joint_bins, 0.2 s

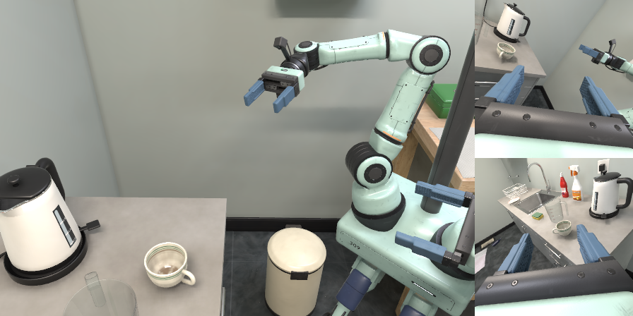R joints 38 -46 -17 125 65 63 88, 193 -354 297, 96 18 -21, 16 -98 -10, 73. L joints -26 -15 -24 118 65 69 92, 269 66 272, 19 -98 -7, -90 -20 38, 94. Torso joints 266. Camera 812 201 729, -56 -58 -58, -72 69 0

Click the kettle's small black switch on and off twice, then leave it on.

130 152 140 116 130 109 128 183 128 128 128 128 128 128 128 255 128
